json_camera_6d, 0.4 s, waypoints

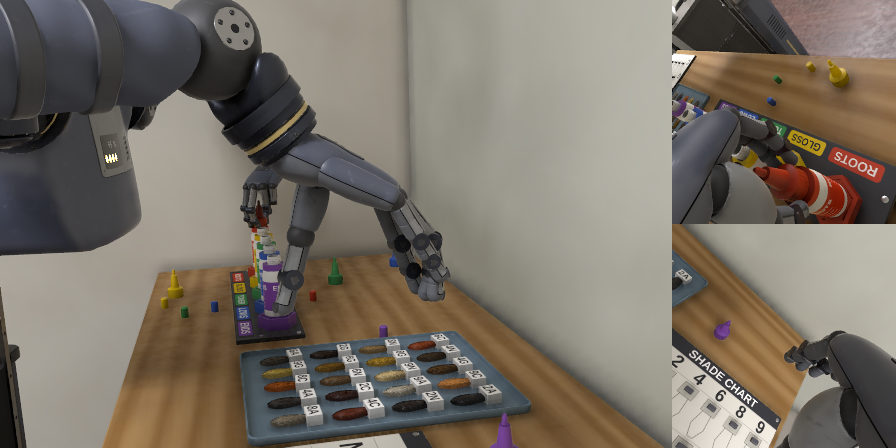R 15 55 575, 5 98 18, 95 -10 29, 96, tips 15 -12 123, 21 106 124, 4 106 125, -13 107 122, -28 104 102. L -168 -9 1549, 4 98 18, 42 -18 89, 32, tips 15 -23 124, 25 -69 125, 6 -71 125, -10 -42 56, -22 -42 51. Base. Camera 395, -5 -98 -18
{"right": {"position": [0.015, 0.055, 0.575], "rotation": [-0.302, -0.157, 0.940, 0.952, -0.098, 0.289], "gripper": 0.096, "thumb": [0.015, -0.012, 0.123], "index": [0.021, 0.106, 0.124], "middle": [0.004, 0.106, 0.125], "ring": [-0.013, 0.107, 0.122], "little": [-0.028, 0.104, 0.102]}, "left": {"position": [-0.168, -0.009, 1.549], "rotation": [-0.904, -0.039, 0.425, 0.425, -0.181, 0.887], "gripper": 0.032, "thumb": [0.015, -0.023, 0.124], "index": [0.025, -0.069, 0.125], "middle": [0.006, -0.071, 0.125], "ring": [-0.010, -0.042, 0.056], "little": [-0.022, -0.042, 0.051]}, "base": [0.000, 0.000, 0.000]}

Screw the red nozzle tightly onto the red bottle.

{"right": {"position": [0.015, 0.054, 0.575], "rotation": [-0.301, -0.155, 0.941, 0.952, -0.095, 0.289], "gripper": 0.096, "thumb": [0.015, -0.012, 0.123], "index": [0.021, 0.106, 0.124], "middle": [0.004, 0.106, 0.125], "ring": [-0.013, 0.107, 0.122], "little": [-0.028, 0.104, 0.102]}, "left": {"position": [-0.167, -0.010, 1.549], "rotation": [-0.923, 0.108, -0.369, -0.382, -0.152, 0.912], "gripper": 0.038, "thumb": [0.015, -0.021, 0.124], "index": [0.024, -0.073, 0.125], "middle": [0.006, -0.073, 0.125], "ring": [-0.010, -0.040, 0.062], "little": [-0.021, -0.039, 0.057]}, "base": [0.000, 0.000, 0.000]}
